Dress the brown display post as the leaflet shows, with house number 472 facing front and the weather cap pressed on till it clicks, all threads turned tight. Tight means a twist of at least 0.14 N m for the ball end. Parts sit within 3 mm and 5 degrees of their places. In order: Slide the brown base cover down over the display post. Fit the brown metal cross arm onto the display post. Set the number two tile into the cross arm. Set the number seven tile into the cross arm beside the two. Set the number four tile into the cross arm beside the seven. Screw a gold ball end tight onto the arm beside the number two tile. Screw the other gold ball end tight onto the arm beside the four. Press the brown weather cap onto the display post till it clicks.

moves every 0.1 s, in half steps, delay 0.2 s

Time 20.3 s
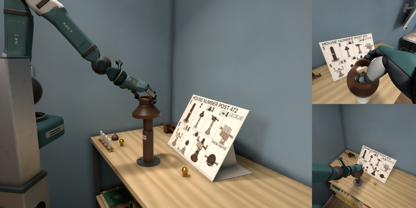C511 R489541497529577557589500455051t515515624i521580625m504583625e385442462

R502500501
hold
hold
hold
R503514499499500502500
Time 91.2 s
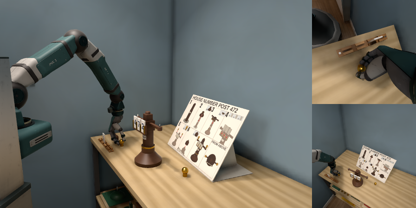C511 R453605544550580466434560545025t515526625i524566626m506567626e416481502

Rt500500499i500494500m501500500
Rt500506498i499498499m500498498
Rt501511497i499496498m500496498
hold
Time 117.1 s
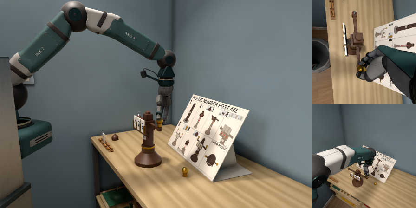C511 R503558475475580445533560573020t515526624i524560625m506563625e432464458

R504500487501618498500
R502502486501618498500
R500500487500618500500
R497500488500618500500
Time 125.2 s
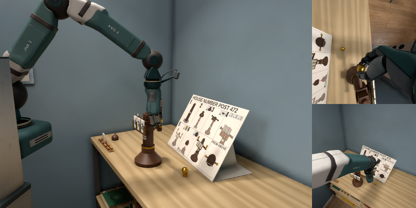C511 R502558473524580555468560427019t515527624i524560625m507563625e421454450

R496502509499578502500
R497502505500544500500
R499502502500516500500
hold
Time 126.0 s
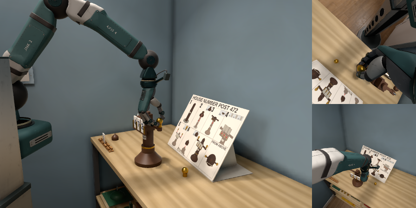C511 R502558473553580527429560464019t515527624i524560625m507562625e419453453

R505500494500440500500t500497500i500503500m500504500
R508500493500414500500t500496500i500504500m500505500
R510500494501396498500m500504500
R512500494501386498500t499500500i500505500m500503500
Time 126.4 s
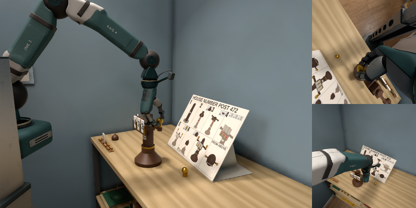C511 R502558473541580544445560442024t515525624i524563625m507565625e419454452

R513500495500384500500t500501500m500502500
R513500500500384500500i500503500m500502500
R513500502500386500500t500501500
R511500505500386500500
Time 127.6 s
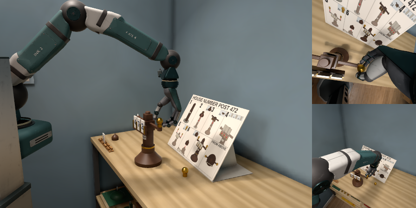C511 R504558474440580490579560513030t515524624i524569625m507570625e433464453

R490500511500384500500
R488498507500386500500
R488498506500388500500
R490500502500404500500
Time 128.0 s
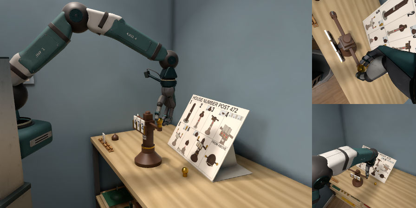C511 R503558475468580449543560567030t515524624i524569625m507570625e433464457

R491500500500424500500
R496500500500456500500
hold
hold
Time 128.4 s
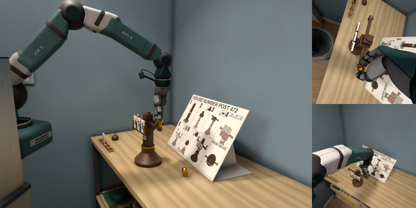C511 R503558475505580440495560580030t515524624i524569625m507570625e429462458

hold
R499502497500502500500t500505500i500495500m500495500
R500504496500504500500
R500504496500504500500t500505500i500494500m500495500
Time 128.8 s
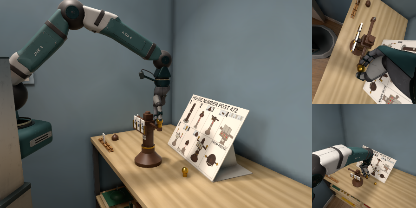C511 R503558475506580440493560580029t515524624i524569626m507569625e429462458

R501502498500506500500t500499500i500494500m499500500
R500500500500512500500t500506499i499497499m500497499
R503500499500520500500t501518495i498493497m500492497
R505500498500540500500t502520494m500492497
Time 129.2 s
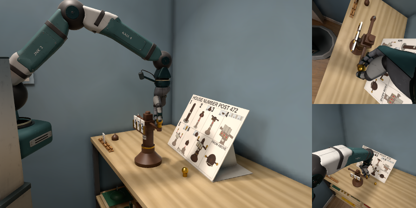C511 R503559474504580440496560580022t515526625i525563626m506566625e429462458

R507500499500562500500t502520493i498491497m499490496
R508500497500588500500t503523492i498489496m499488495
R510502494500608500500t503525491i498488496m500487495
R509502491500618500500t503527489i498486495m500486494
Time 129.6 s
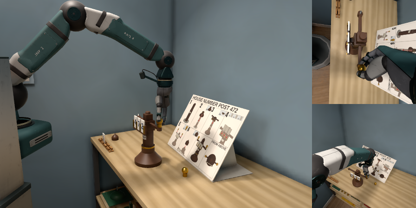C511 R503558474483580442523560577019t515529624i524563625m506565625e431463458

R507502490500616500500t504529488i497486495
R504500491500602500500
R502500492500578500500t503525491i497487496m500487495
R500500496499544502500t503527489i497485494m500485493
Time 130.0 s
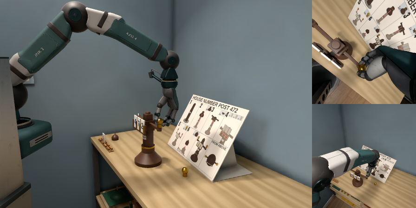C511 R503559474449580469569560541018t515531624i524563625m506565625e433464455

R501500498499516502500
Rt503524491i498486495m500487494
Rt502518494i498490497m501490496
R500500500499502502500
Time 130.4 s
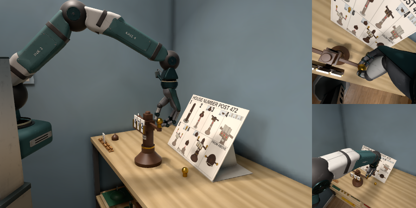C511 R503559474441580490579560514018t515531624i524563625m505564625e433463454

R500502500499516502500
R499502497500532500500t502519493
R500500496500544500500t502522492i497489497m500489496
R498500495499552502500t503525491i497488496m500488495
R498502495499554502500t503528489i497486495m500486494
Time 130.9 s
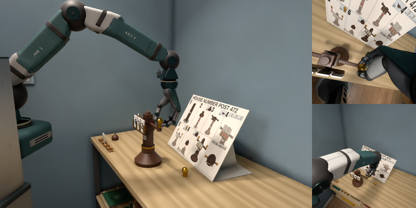C511 R503559474440580494580560507018t515530624i525562625m506564625e432463453

R498502495499552502500
R497502496499546502500
R497502496499536502500
R498500499500520500500t502525490i497488495m500488494
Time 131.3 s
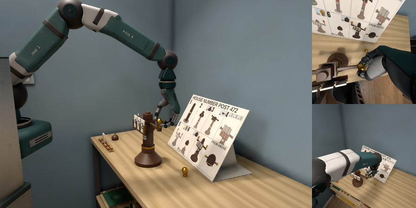C511 R503558474443580519576560475017t515531624i525562625m505564625e431462452

Rt503528489i497486495m500486494
R500500500
R500502500499500502500t502521492i498489496m500489496
R500502500499502502500t501519493i498490496m501491496
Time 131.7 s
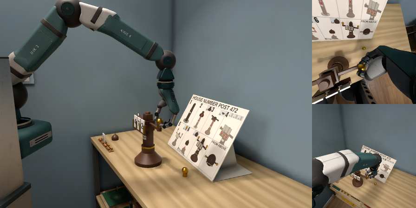C511 R503558473448580529571560462017t516531624i524563625m505564625e430461451

R498500499499516502500t502520493m501490496
R497500496499530502500t502524491i497489496m500489495
R497500496500542500500t502527490i497487496m500487495
R497500496500548500500
R495500496500552500500t503528488i497486495m500486494
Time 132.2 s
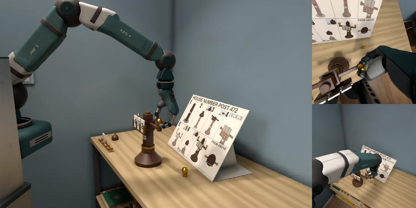C511 R503559473450580532567560457018t516531624i525562625m506565625e429460451

R495502497499552502500
R496502498499544502500t502525490i497488495m500488495
R496502498499534502500t502523491i497488496
R498500499499520502500t502525490
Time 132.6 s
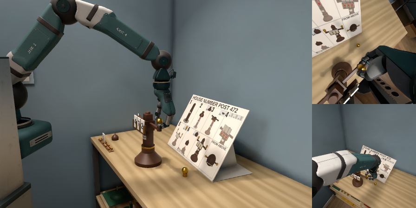C511 R503558473466580550546560434017t516531624i524562625m505565625e427458450

R498500499t502528488i497486495m500487494
hold
Rt502525490i498488495m501488495
R498500499500502500500t502528489i497486495m501486495
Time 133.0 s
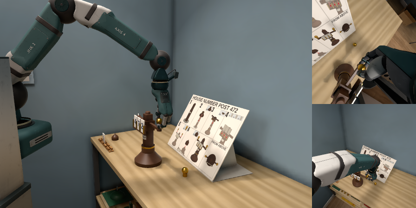C511 R503558473474580554534560428017t516531624i524563625m505564625e426458450

R498500499500514500500
R496500498500528500500t502525490i497488496m500488495
R496500498500540500500t502526489i497487495m500487494
R496500500500548500500t502528488i497486495m500486494
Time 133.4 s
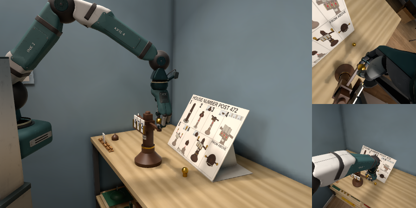C511 R503558473478580556529560426017t516531624i524563625m506565625e426457450

R496500500500550500500
R496500500500548500500
R496500500500542500500
R497500501500534500500t502525490i497488496m500488495
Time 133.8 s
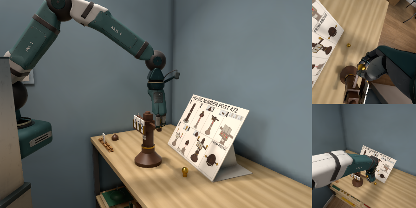C511 R502559473498580560503560420017t515531624i524563625m505565625e423456450

R499500502500518500500t501519493i498491497m501491496
R500500500500506500500
Ri498490497
Rt501521493m500490496
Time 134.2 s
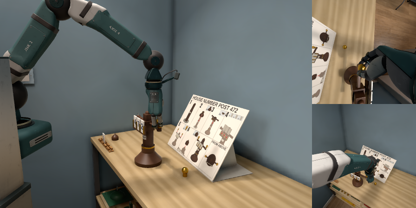C511 R502558473510580559487560421018t515531624i525563625m505565625e422455450

R500500500500502500500t501520493
R500500500500514500500t501519493
R497500501500526500500
R496500503501538498500
R496500503501546498500t502521492
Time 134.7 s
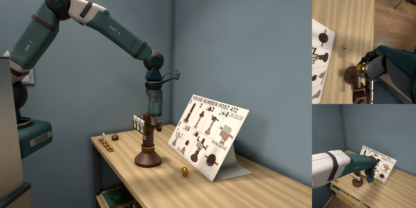C511 R502559473512580559483560422018t515531624i525562625m505565625e422455450

R496500503500548500500t503524491i497488496m500488495
R496500503500548500500t503526489i497487495m500487494
R496500503500540500500t503525490m500487495
R496500503501532498500t503522492i498489496m501489496
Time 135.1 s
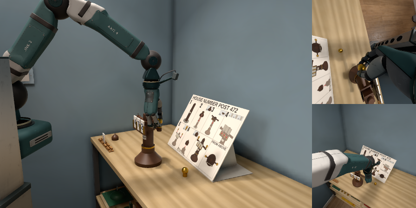C511 R502558473529580552460560431017t515531624i524562625m505565625e420454451

R499500502501518498500t502519494i498491497m501490497
R499500502
hold
hold
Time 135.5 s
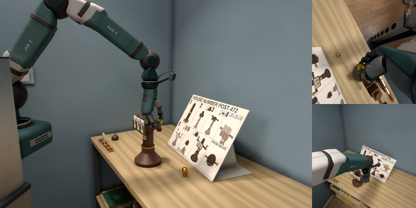C511 R502558473541580544445560442018t515531624i525562625m506565625e420454452

R499502502500512500500
R499502502500524500500
R498500504501532498500t502521493i497490497m500490496
R498500504501536498500t502524491i497489496m500488495
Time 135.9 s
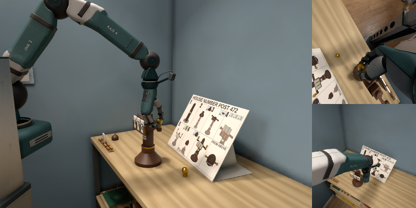C511 R502558473542580542443560443018t515531624i525562625m506565625e420454452

R498502504501534498500t503526489i497487495m500487494
R498502504500526500500t502525490m500487495
R499500502500514500500t502521492i498490496m500490496
R499500502501506498500t502524491i498489496m500489495
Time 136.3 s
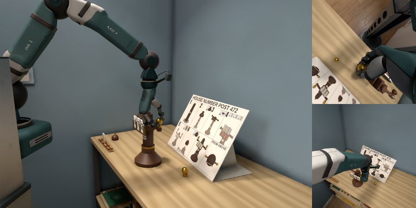C511 R502559474552580530431560460017t515531624i524562625m505564625e419454453

R500500500500496500500
hold
hold
hold
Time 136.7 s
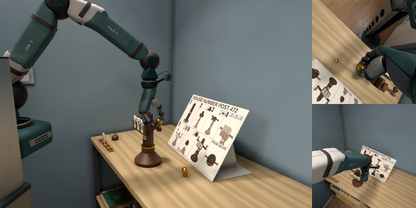C511 R502559474552581529429559461017t516531624i525562625m505564625e420454453

hold
R498496499502494496500t501512496i498494498m500494498
R496494498503484495500t499500500i500499500m500500501
R499494497502462496500t500498500i500502500m500502500
R503498495501442498500t500496500i500504500m500505500
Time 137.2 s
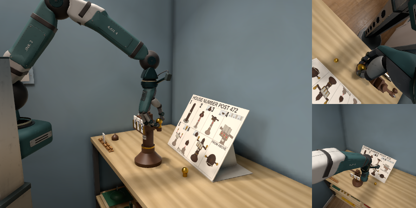C511 R502558474552580530431560459018t516531624i525563625m505564625e420454453

R508500493500418500500i500504500m500504500
R511500492500400500500m500502500
R512500494500390500500t500498500i500502500
R512500497501388498500m501501500
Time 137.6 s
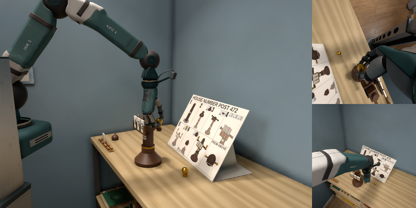C511 R502558473532580551458560432026t516526624i525567625m505568625e419453451

R512500499501388498500t499498500i499501500
R513498502500388500500
R513498504500388500500
R510500507500392500500i500501500
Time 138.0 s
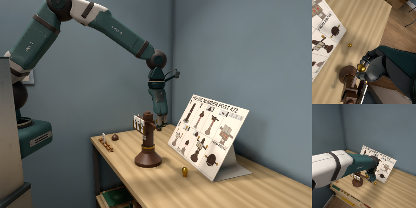C511 R503558473485580558520560423029t515525624i524568625m506569625e423456450

R507500508501406498500
R504500506501428498500
R503500504500458500500
hold
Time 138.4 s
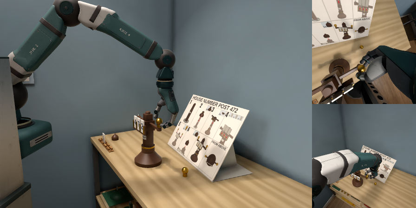C511 R504558473451580534566560455030t515524624i524569625m506569625e429460451

R500500500
hold
Rt500504500i500496500m500496500
R497504501
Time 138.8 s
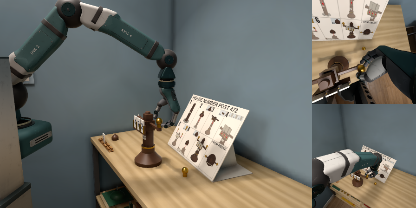C511 R504558473447580528571560463030t515524624i524569625m506569625e430461451

R496506500t500504500i500496500m500495500
R497506501t500504500i500496500m500495500
Rt500499500i500496500m501500500
Ri500496500m500501500
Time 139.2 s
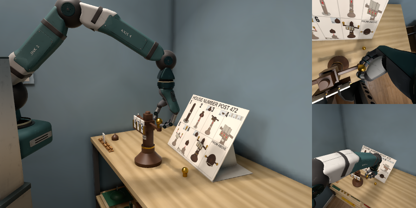C511 R503558473447580528571560463022t515528624i524565625m506566625e430461451

R497502501t500501500i499500500m500499500
Rt501512497i499496498m500494498
Rt501515496i499495498m500492497
Ri499494498
Rt501514496m499491497
R499500502500500500500t501515496
Rt501516495i499494498m500490496
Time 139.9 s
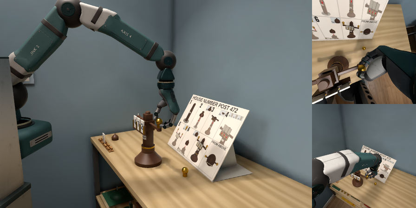C511 R503559473447580528571560463020t515529624i524562625m506565625e430461451

R498500499500502500500t501517495i499493498
R496500498500514500500t501518495m500489496
R496500498500530500500i499492498
R495500497499542502500t502520494m499488496
R495500497499550502500t502521493i498491497m499487495
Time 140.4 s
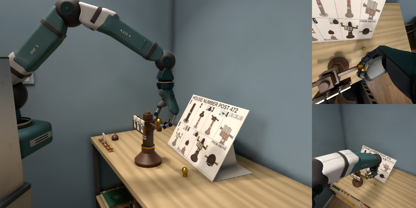C511 R503559473450581531569559459019t515529624i524562625m506566625e429460451

R495502497499554502500t502521493
R495502497500552500500t502522492i498491497m500486494
R495502497500546500500t502523492i498490497m500486494
R494500499499536502500t502524491
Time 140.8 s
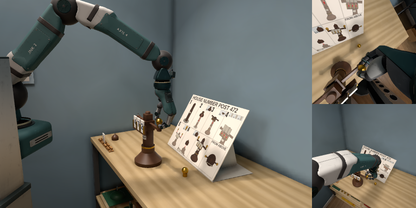C511 R503559473461580546553560440018t515530624i524561625m506565625e427459450

R496500500499520502500t502525490i498490496m500485493
R497502501
Rt503527490i498489496m500484493
hold
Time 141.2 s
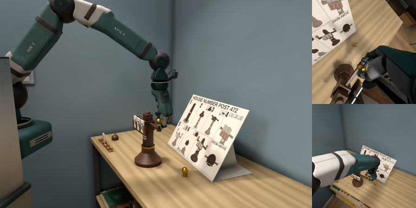C511 R503559473475580554536560428018t515530624i524561625m506565625e425457450

R499500502500502500500t503528489i497488496m499483493
R497500501500514500500
R496500500500528500500
R493500501499540502500
R493500501499546502500
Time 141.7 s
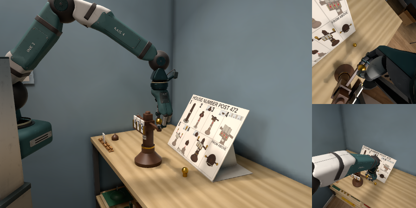C511 R503559473477580555533560427018t515530624i524561625m505565625e425457450

R493502501499550502500
R492502503500550500500
R492502503500544500500
R494502504500534500500
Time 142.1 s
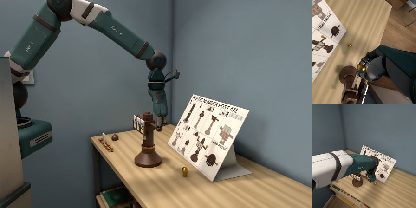C511 R503559473495580560508560421018t515530624i524561625m505565625e423456450

R496500503499518502500
Rt501528488
R498502504500502500500
hold
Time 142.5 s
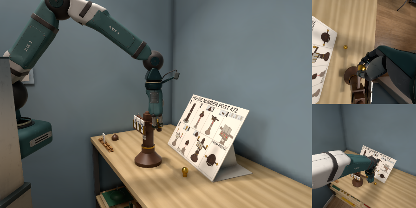C511 R503559473510580560489561421018t516530624i524561625m505565625e422455450

hold
R496502503500512500500
R494502504500528500500
R494500504500540500500
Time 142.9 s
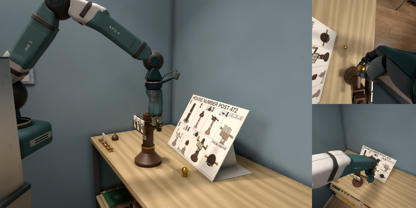C511 R503559473510580560488560421018t515530624i524561625m505565625e422455450

R493502505500544500500
R493502505501548498500
R495502506501548498500
R495500506500542500500
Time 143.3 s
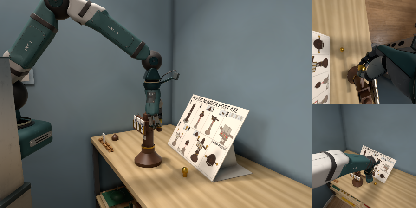C511 R502559473522580556471560426018t515530624i524561625m505565625e421454451

R495502506500532500500
R497502505501518498500t500528489m501483492
hold
hold
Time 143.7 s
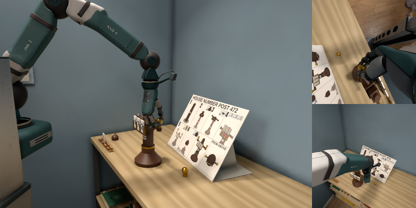C511 R502559473539580546448560439018t515530624i524561625m505565625e420454451

hold
R498500504501512498500
R497502505501524498500
R497502507501534498500
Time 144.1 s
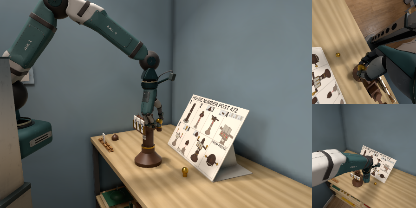C511 R502559473541580545446560441018t515530624i524561625m506565625e420454452

R497500507501538498500
R498500508501536498500
R499502506501528498500
R500502504501516498500
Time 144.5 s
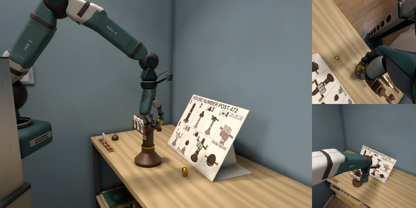C511 R502559473549580535435560454018t515530624i524561625m506565625e419454452

hold
hold
hold
hold
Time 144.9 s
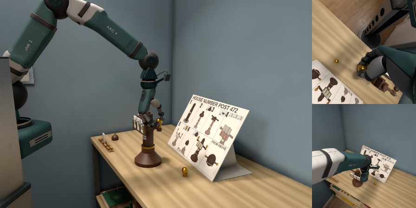C511 R502559473553580528429560463018t515530624i524560625m506565625e419454453

hold
hold
hold
R500500500500500500500
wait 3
R500500500500500500500
hold
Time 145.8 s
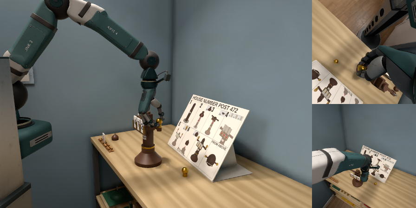C511 R502559473553580527428559463018t515530624i524560625m506565625e420454453

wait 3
Rt500515496i498494498m500491497
Rt500501500i500499500m500499500
Rt500498500i500502500m500502500
Rt500496500i500504500m500505500
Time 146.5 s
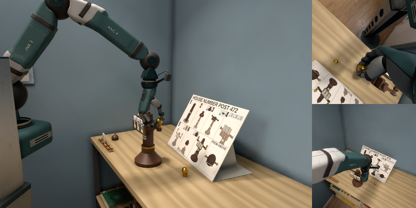C511 R502559473552581527428559463018t515529624i524560625m506565625e420454453

Rt500495500i500507500m500507500
Ri500508500m500503500
Rt500499500i500505500
hold
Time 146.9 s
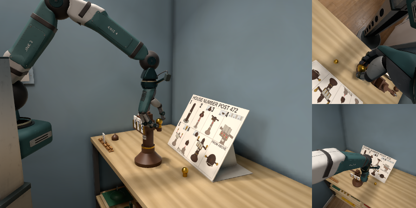C511 R502559473553581527428559463029t515524624i524566625m506570625e420454453

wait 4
R500498500501492498500
R500498500502482496500
R501498498502464496500
R504500495500442500500
